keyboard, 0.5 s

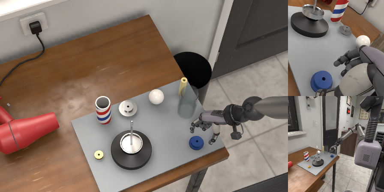R 220 1303 588, -24 91 -35, -83 0 56, 35, tips 13 6 105, 13 72 105, 5 37 62, -9 34 56. Base. Camera 1367, 3 87 49, 100 -3 0

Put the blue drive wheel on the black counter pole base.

> a7 f15 s1
